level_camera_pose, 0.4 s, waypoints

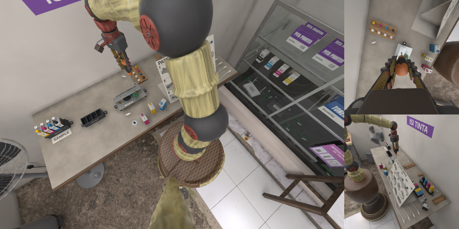R -252 530 513, 0 100 0, 84 0 -55, 31. Base. Camera 1653, -1 92 39, 100 1 0
R437633378500600500584500445031 B500500500

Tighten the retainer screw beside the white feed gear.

R429632373500600500595500532022
